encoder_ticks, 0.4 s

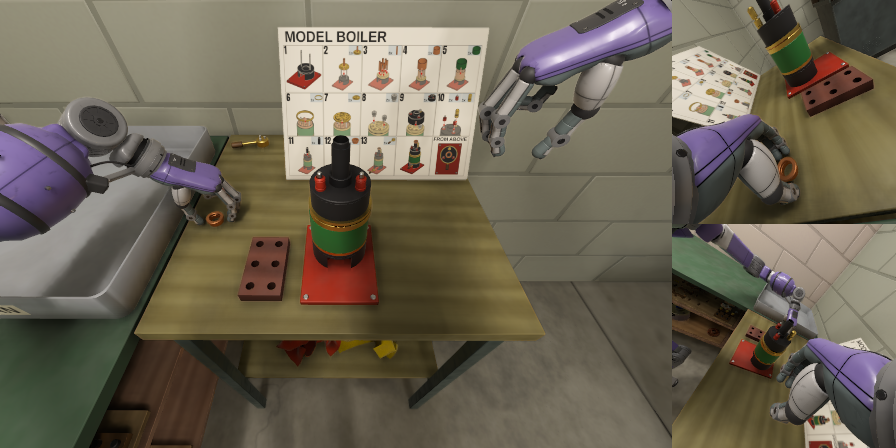R joints 137 66 -85 102 122 -77 -36, 472 -216 234, 0 0 -100, 26 97 0, 31, tips 15 24 125, 24 70 126, 6 70 125, -10 40 66. L joints 88 50 -51 78 98 -75 -58, 563 241 15, 0 0 -100, -26 97 0, 44, tips 15 -18 125, 24 -77 125, 6 -76 126, -10 -40 66. Torso joints 353. Base. Head 0 48. Camera 187 0 410, 67 0 -74, 0 -100 0
3612,2803,1076,3213,3440,1174,1636,31,15,24,125,24,70,126,6,70,125,-10,40,66,3046,2616,1469,2937,3160,1190,1390,44,15,-18,125,24,-77,125,6,-76,126,-10,-40,66,353,0,0,2048,2047,2594

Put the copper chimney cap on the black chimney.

3612,2803,1076,3213,3441,1174,1635,31,15,24,125,24,70,126,6,69,126,-10,41,66,3049,2614,1466,2936,3156,1186,1388,29,15,-26,125,24,-69,125,6,-69,126,-10,-40,67,353,0,0,2048,2047,2594
